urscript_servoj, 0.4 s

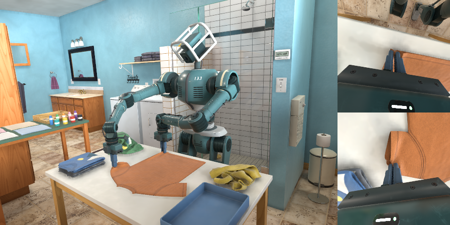R joints 75 28 -97 60 85 -71 34, 571 -210 870, 1 1 -100, -1 100 1, 2. L joints 59 -7 -100 94 59 -87 104, 252 -125 859, 0 0 -100, 0 100 0, 6. Torso joints 476. Base. Camera 1278 776 1382, -76 -62 -20, -63 78 -5
servoj([1.3123, 0.4810, -1.7009, 1.0532, 1.4897, -1.2320, 0.5952]) # right
rq_move(251) # right
servoj([1.0263, -0.1285, -1.7384, 1.6337, 1.0223, -1.5234, 1.8195]) # left
rq_move(242) # left
set_torso([0.476])
set_base([0.000, 0.000, 0.0000])

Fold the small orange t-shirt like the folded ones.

servoj([1.3782, 0.4839, -1.6880, 1.1517, 1.4651, -1.3036, 0.6903]) # right
rq_move(255) # right
servoj([1.0391, -0.0793, -1.7106, 1.7189, 1.0175, -1.5180, 1.8365]) # left
rq_move(239) # left
set_base([0.000, 0.000, -0.0001])
